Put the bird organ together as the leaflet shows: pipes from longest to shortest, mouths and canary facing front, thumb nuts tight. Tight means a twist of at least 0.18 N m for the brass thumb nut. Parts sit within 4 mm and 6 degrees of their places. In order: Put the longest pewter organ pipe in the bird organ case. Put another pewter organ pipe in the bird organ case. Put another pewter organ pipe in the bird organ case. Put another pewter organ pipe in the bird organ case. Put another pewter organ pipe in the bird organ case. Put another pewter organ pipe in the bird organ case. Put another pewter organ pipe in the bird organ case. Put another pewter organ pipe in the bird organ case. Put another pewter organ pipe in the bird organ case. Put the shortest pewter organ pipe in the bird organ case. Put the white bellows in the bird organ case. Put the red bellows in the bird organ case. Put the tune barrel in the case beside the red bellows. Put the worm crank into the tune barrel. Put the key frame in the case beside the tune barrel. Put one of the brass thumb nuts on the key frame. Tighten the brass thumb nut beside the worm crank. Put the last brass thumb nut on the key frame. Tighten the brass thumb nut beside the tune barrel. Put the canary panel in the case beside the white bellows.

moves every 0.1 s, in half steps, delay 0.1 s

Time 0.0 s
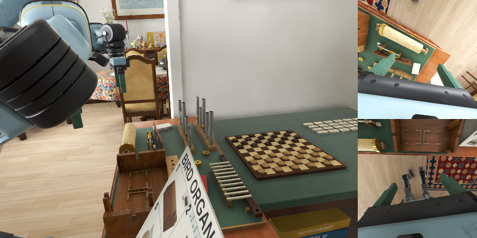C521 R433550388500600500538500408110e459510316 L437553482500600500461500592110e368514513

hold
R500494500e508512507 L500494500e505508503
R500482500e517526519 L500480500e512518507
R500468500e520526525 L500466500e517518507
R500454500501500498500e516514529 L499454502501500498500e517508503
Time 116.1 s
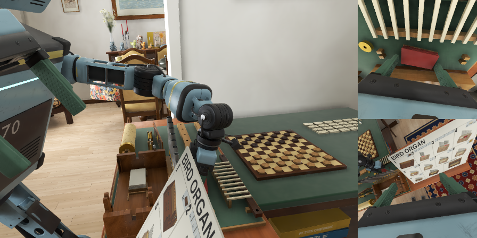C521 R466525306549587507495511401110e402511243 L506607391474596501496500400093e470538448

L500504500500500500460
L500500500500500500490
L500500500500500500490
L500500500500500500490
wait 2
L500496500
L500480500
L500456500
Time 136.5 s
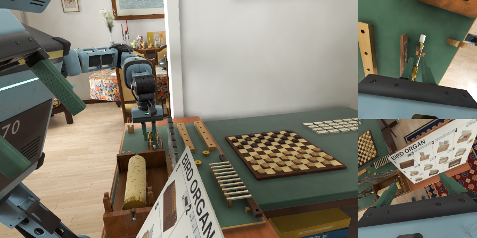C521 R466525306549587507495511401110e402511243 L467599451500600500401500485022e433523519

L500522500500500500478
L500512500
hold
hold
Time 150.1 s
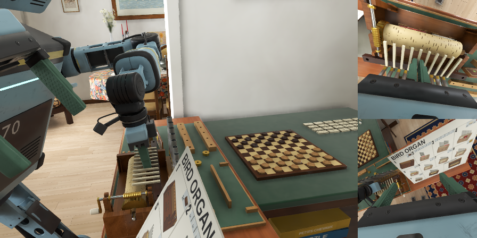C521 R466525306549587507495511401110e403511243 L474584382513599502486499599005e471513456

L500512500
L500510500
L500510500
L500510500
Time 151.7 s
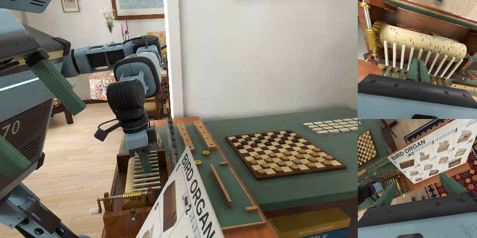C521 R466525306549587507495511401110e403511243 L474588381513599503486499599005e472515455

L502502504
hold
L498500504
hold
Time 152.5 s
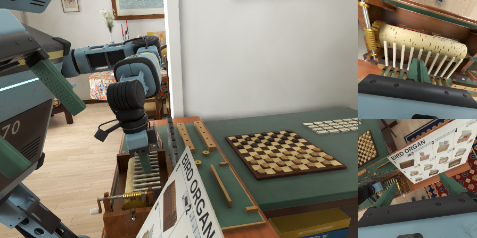C521 R466525306549587507495511401110e403511243 L474588382513599502486500599005e471516456

L498500496
L500500496
L500500500
L500500502
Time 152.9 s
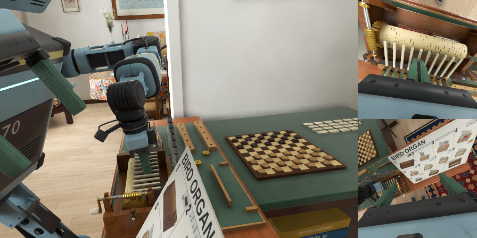C521 R466525307549587507495511401110e403511243 L474589381513599503486499599005e472516455

hold
hold
L500500502
L500502502
L500504500
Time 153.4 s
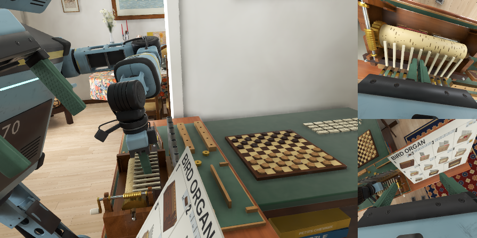C521 R466525306549587507495511401110e403511243 L474589382513599502486500599005e471516456

hold
hold
hold
L500500500502500500510
L500500500500500500504
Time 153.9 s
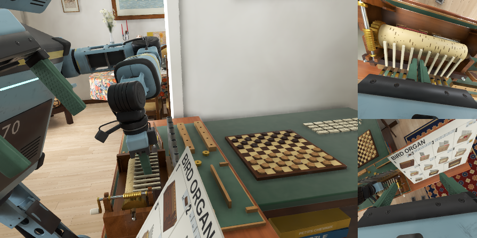C521 R466525306549587507495511401110e403511243 L474589382513599502486500599005e472516456

L500490500500500500500
L500472502
L506448502500500500532
L516424505500498502500
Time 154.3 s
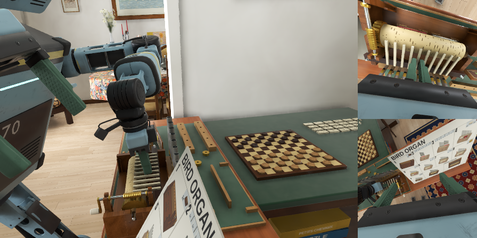C521 R466525306549587507495511401110e403512243 L474586382513599503486499599008e471514456

L534416508500492506500
L553422515498488510500
L571436519497484512500
L583452524497482514500
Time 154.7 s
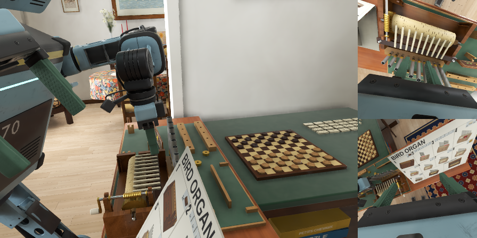C521 R465525306549587507495511401110e403511243 L479571383510599502482499598040e470507460

L587476530495480516500
L584508536495480516500
L576538544495480514500e504526506
L562560547493480514500e503536512
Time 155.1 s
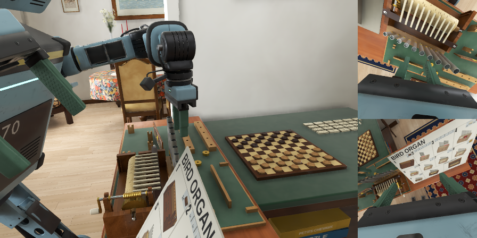C521 R465525306549587507495511401110e403511243 L499564390497600499467500594040e470509461

L546570552493482512500
L529574559493482512500
L517574565493482512500
L505574570493482512500
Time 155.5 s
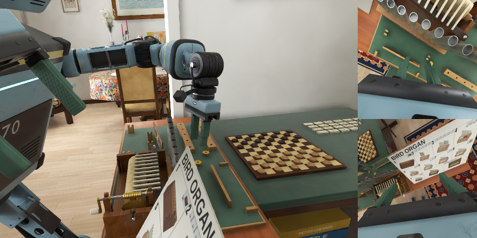C521 R466525306549587507495511401110e402511243 L510576399488599494455500589040e470518466

L497574570493482512500
L495572570492482510500
L495564558494486508500
L496550536496492506500
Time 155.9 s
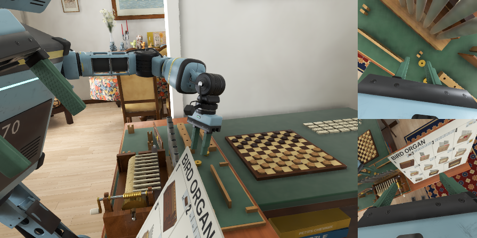C521 R466525306549587507495511401110e402511243 L511594416480597485442500581040e467528478

L499532514498496502500
L500514504500498500500
L500502502
hold
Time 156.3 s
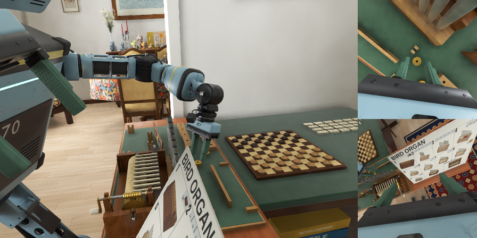C521 R466525306549587507495511401110e402511243 L510602421478596482438500579040e465532481

hold
L502514500
L502528500
L500536500
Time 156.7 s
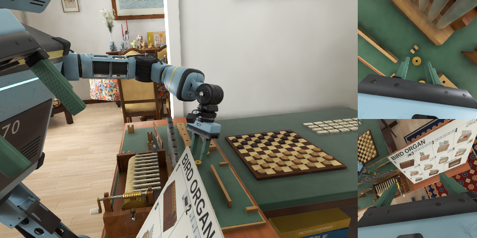C521 R466525306549587507495511401110e402511243 L510603421478596482438500579040e465533480

L500532500500500500460
L500520500
hold
hold
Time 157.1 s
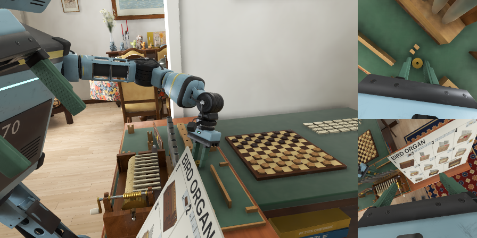C521 R466525306549587507495511401110e402511243 L510609421478596483438500579025e465536479

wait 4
L500498498
L500482498
L500462496500496500500
L503434488500484500500e502462510
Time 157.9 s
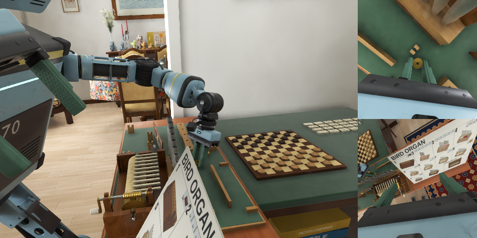C521 R466525306549587507495511401110e402511243 L510608421478596483438500579024e465536479

L503416474500470500500e502452510
L504414458500452500500
L503426444500438500500
L503434438500432500500
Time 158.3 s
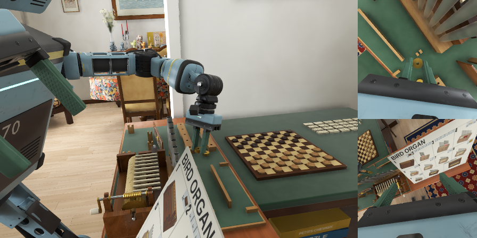C521 R466525306549587507495511401110e403512243 L511592416482596478422500563024e465527481

L501442438500430500500
L497448438498430500500
L493452436498430500500e505460482
L487458433500430500500e507458472
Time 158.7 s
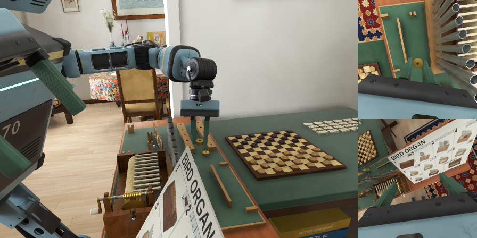C521 R466525306549587507495511401110e403512243 L511579402495596473401500516024e466520479

L481464433500430500500e508458466
L475470433500428500500
L471474433500428500500
L465478432500430500500
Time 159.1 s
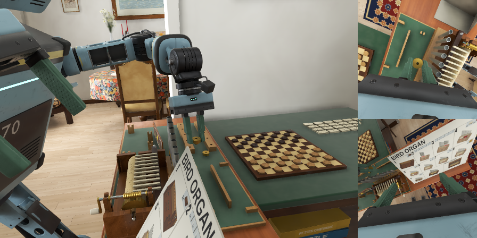C521 R466525306549587507495511401110e403511243 L507571388510596475407500463024e468510472

L465482432498430500500
L463488432498430500500
L461492434500430500500e500466416
L457498434500428500500e497470406
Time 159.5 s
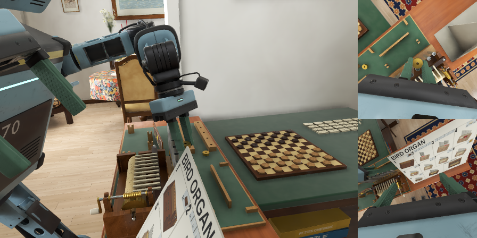C521 R466525306549587507495511401110e403511243 L499567373521596483438500421024e469503457

L457504434500428500500e491476401
L457516434500430500500e489494397
L457534440500434500500e487508401
L466554454498450500500e492526424
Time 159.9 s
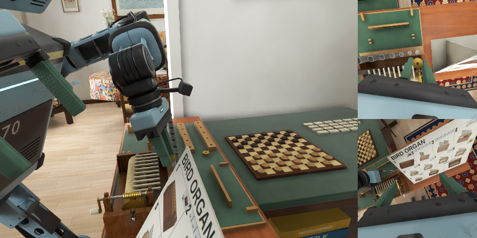C521 R465525306549587507495511401110e403512243 L489569359527596497487501401024e468499436

L479572473498468500500e499538448
L493564488500484500500
L498542496
L498520500
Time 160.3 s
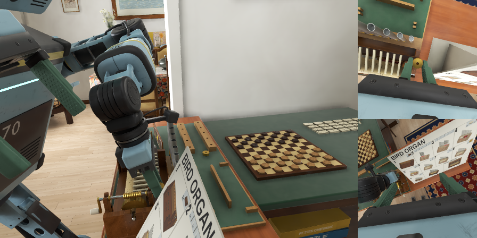C521 R466525306549587507495511401110e403512243 L484582352527596504514501401024e466505423

hold
hold
hold
L502502500
L502506500
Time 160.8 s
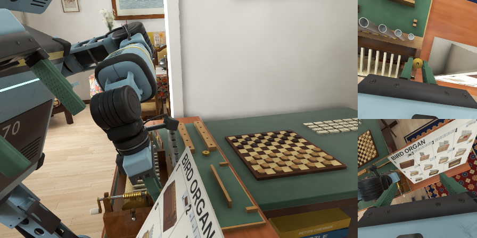C521 R466525306549587507495511401110e403512243 L484584352527596504514500401024e467506423

L500510500
L498512500
L500512500
L500510500
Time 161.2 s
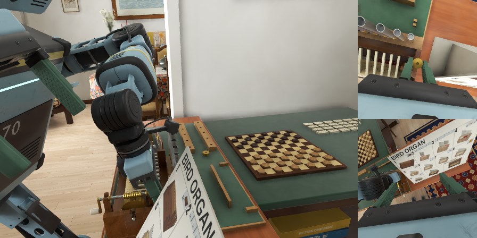C521 R466525306549587507495511401110e403512243 L484586352527596504514500401024e467508423

hold
L500500500
hold
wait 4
L502500500500544500505
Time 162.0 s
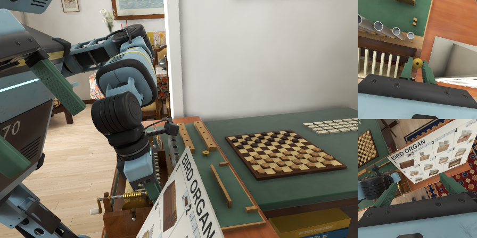C521 R466525306549587507495511401110e403512243 L484587352527596504514500401024e467508422

L500500500500590500500
L500500500500606500500
L500500500500604500500
L500500500500598500500
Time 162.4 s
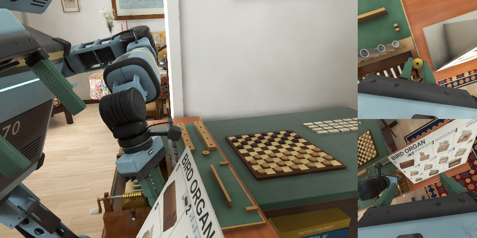C521 R466525306549587507495511401110e403512243 L484587351524596487453500412024e469509431

L500500500500592500500e508516540
L500500500500590500500
L500500500500588498500
L500500500500574498510
